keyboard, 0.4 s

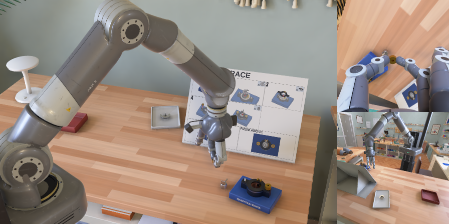R 122 904 1138, 0 100 0, -22 0 98, 13, tips 0 -19 175, 30 102 174, 0 17 177, -30 95 176. Base. Camera 1013, -2 54 84, 100 3 0

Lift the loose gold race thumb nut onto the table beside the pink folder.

> a41 f29 w23 e38 x13
